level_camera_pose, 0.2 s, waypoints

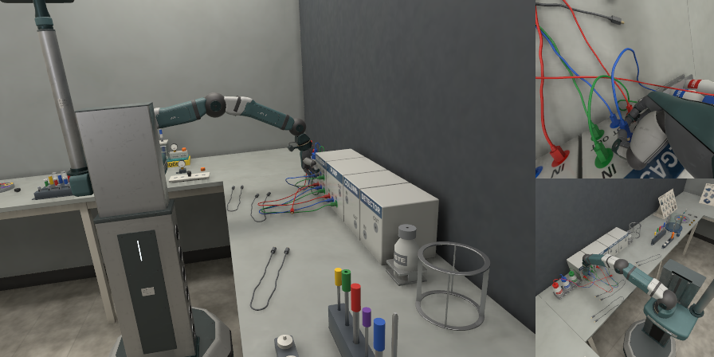R 181 492 1537, 54 70 -47, -19 65 74, 1, tips 20 35 105, 19 57 108, 6 45 63. Base. Camera 588, -2 30 95, 100 8 0
R545623634554570453481565574001t500500500i500500500m500500500 B500500500

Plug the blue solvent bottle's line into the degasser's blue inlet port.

R547623635554570453481565574000t501523485i505477483
